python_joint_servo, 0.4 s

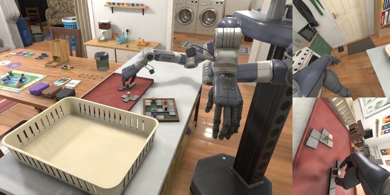R joints 73 54 -67 80 41 -59 -26, 555 -496 41, 11 -41 -90, 97 25 0, 18, tips 15 24 125, 15 70 126, 6 43 74, -10 40 66, -21 39 60. L joints -37 83 48 94 -88 -96 17, 506 293 284, 10 -6 -99, -36 -93 2, 96, tips 15 12 123, 21 -106 124, 4 -106 125, -13 -107 122, -28 -104 102. Torso joints 520. Base. Camera 855 699 659, -29 -81 -51, -94 34 -1
right.servo_j([1.270, 0.950, -1.174, 1.401, 0.720, -1.033, -0.447])
right.gripper.move(0.018)
right.move_thumb(0.015, 0.024, 0.125)
right.move_index(0.015, 0.070, 0.126)
right.move_middle(0.006, 0.043, 0.074)
right.move_ring(-0.010, 0.040, 0.066)
right.move_little(-0.021, 0.039, 0.060)
left.servo_j([-0.643, 1.441, 0.839, 1.642, -1.545, -1.680, 0.303])
left.gripper.move(0.096)
left.move_thumb(0.015, 0.012, 0.123)
left.move_index(0.021, -0.106, 0.124)
left.move_middle(0.004, -0.106, 0.125)
left.move_ring(-0.013, -0.107, 0.122)
left.move_little(-0.028, -0.104, 0.102)
torso.move(0.520)
base.move(0.000, 0.000, 0.000)

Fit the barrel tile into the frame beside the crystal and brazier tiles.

right.servo_j([1.271, 0.929, -1.182, 1.391, 0.705, -1.010, -0.452])
right.gripper.move(0.003)
right.move_thumb(0.015, 0.033, 0.125)
right.move_index(0.016, 0.058, 0.126)
right.move_middle(0.006, 0.044, 0.074)
base.move(0.000, 0.000, -0.001)
